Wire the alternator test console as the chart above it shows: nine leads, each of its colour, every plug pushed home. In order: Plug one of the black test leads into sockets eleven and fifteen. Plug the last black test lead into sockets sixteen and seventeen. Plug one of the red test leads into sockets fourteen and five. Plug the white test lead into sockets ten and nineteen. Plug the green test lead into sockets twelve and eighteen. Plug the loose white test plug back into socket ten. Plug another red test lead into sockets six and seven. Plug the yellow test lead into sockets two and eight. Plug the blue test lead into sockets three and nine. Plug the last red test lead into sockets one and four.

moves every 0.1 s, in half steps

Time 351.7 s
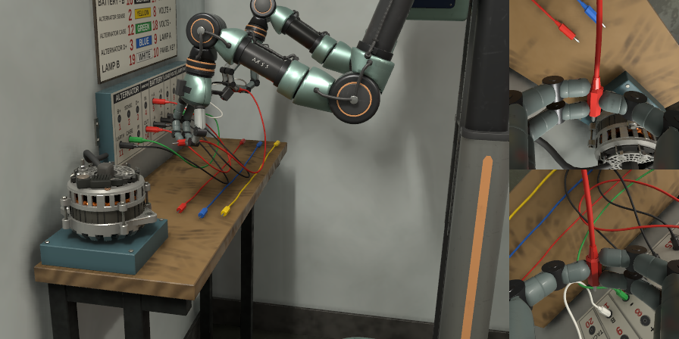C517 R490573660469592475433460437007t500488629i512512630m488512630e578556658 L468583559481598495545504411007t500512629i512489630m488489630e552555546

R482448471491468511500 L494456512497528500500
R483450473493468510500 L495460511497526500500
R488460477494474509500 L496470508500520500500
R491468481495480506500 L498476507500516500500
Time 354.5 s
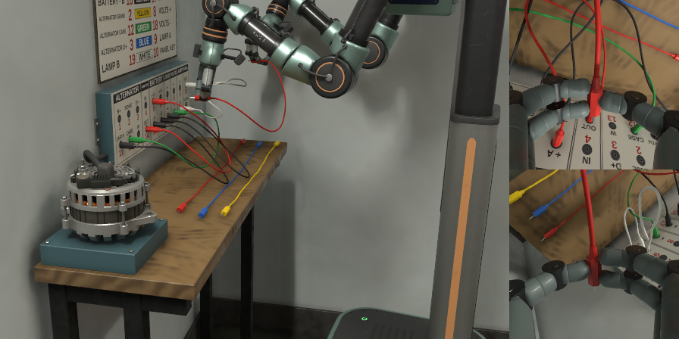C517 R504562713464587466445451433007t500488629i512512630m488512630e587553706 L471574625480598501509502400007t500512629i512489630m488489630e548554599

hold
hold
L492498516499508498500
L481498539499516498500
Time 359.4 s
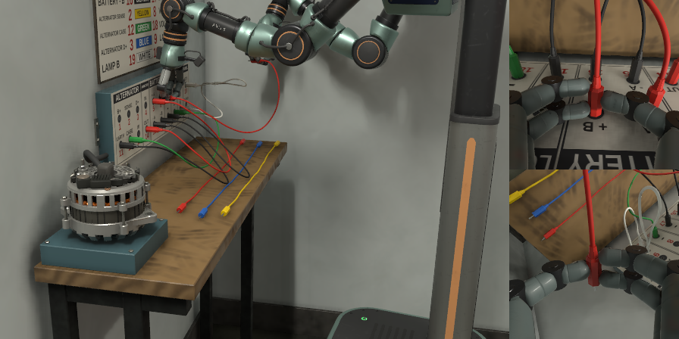C517 R503562713464587466445451433007t500488629i512512630m488512630e587553706 L446578648485599504478500402009t500515629i512488631m488489630e528537617

L502500499t500503500i500496499m500496500
Lt500503500m500496500
Lt500503500
Lt500501500i500498500m500498500
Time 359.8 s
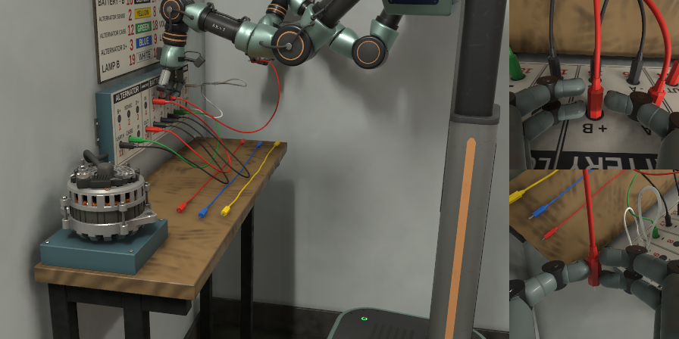C517 R503562713464587466445451433007t500488629i512512630m488512630e587553706 L446579648485599504478500402017t500518629i512484630m488485630e528537617

hold
Lm500499500
hold
L500498500
L509490499
L527478493
L545472487501494502500
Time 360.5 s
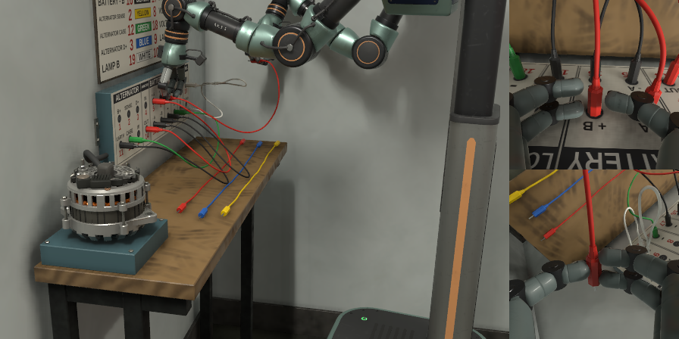C517 R503562713464587466445451433007t500488629i512512630m488512630e587553706 L448577648485599504478500402018t500518629i512483630m488484630e529539617

L555478480502484503500
L554488473504474502500
L546496469503468500500
L539500469501464502500
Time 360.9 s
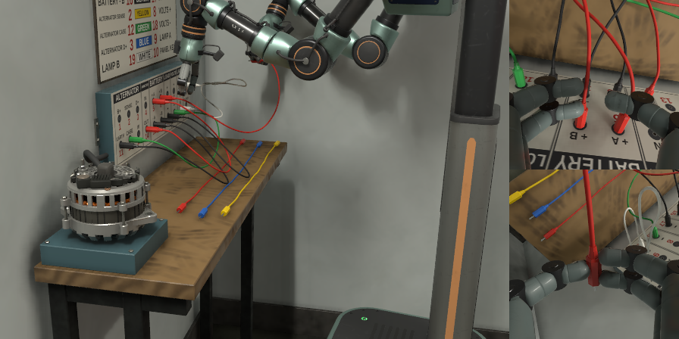C517 R504562713464587466445451433007t500488629i512512630m488512630e587553706 L459574643482598503494502400018t500518629i512483630m488484630e538546614

L539502469502460503500
L539502469502460503500
L539502469504462502500
L541502468504460502500
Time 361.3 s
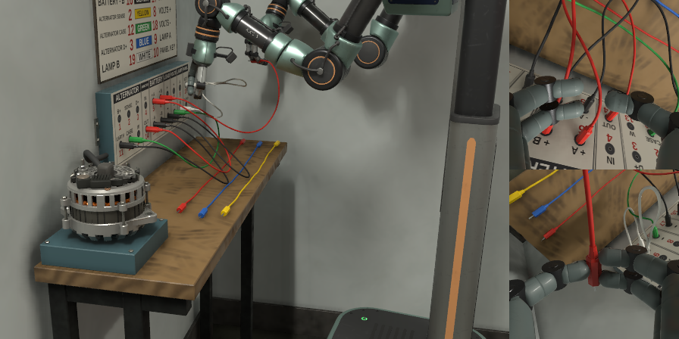C517 R503562713464587466445451433007t500488629i512512630m488512630e587553706 L466574636480598500522505403018t500518629i512483630m488484630e546551611

L541502468502460503500
L541502468502460503500
L539502469502462503500
L538502470501464502500
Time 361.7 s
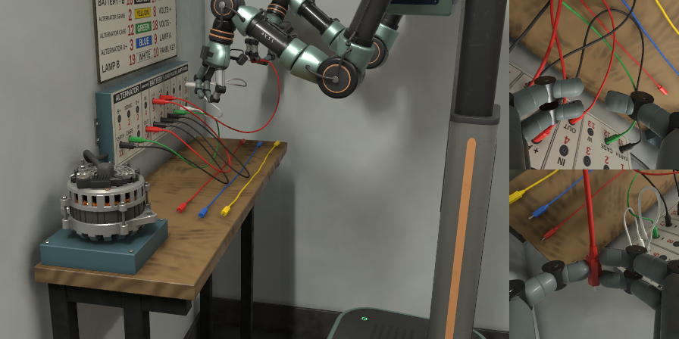C517 R503562713464587466445451433007t500488629i512512630m488512630e587553706 L474575629478597496549508413018t500518629i512483630m488483630e554555608

L531500475503470500500
L524500482503476500500
L518500487501484502500
L511500492500490500500
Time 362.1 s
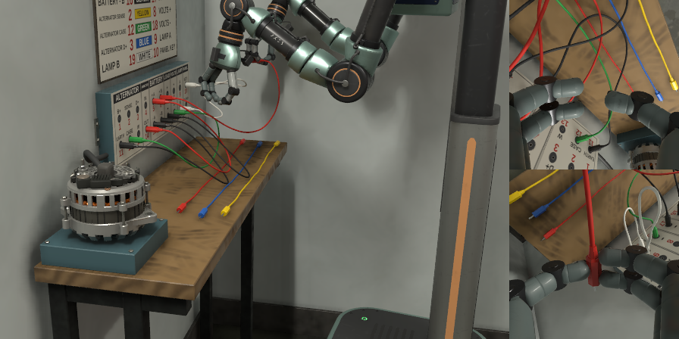C517 R503562713464587466445451433007t500488629i512512630m488512630e587553706 L479576626478597494563510423018t500518629i512483630m488483630e559556606

L505498496500496500500
hold
hold
B500504503
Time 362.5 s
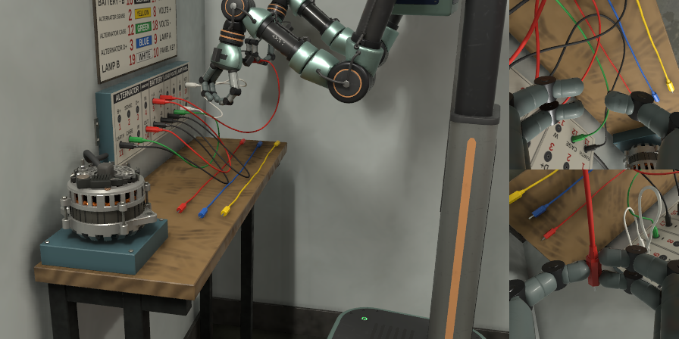C517 R503562713464587466445451433007t500488629i512512630m488512630e587553706 L480576625478597493565510425018t500518629i512483630m488483630e559556605

B499516511
B497532522
B495545532
B494554538
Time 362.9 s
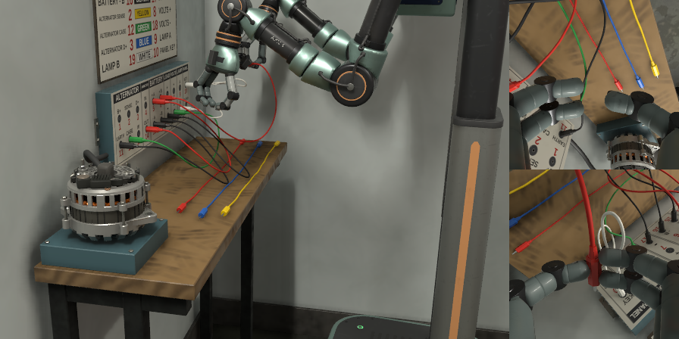C517 R497562697466587463449450430007t500488629i512512630m488512630e580552693 L479575608478597491569509429018t500518629i512483630m488483630e558556591

B495552536
B496544531
B497529522
B499512510
